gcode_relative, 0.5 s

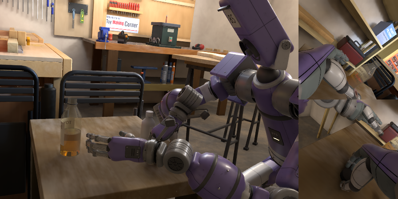R 480 -78 15, 0 0 -100, 98 19 0, 38, tips 15 20 124, 21 73 125, 4 73 125, -12 72 122. L 680 -70 108, 17 -98 -10, -98 -17 -1, 90, tips 15 6 124, 21 -99 125, 4 -99 125, -13 -99 122. Camera 924 650 410, -44 -87 -23, -90 43 11

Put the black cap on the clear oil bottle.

T1 G91 G1 X0.1 Y-0.1 Z-1.2 A0.0 B0.0 C0.0 S15.7
T1 M100 (thumb) 0.0 3.4 0.1
T1 M100 (index) -0.1 -5.5 0.0
T1 M100 (middle) 0.0 -8.5 0.0
T1 M100 (ring) 0.0 -10.6 0.0
T2 G91 G1 X55.1 Y-57.3 Z-1.0 A0.0 B0.0 C0.0 S89.6
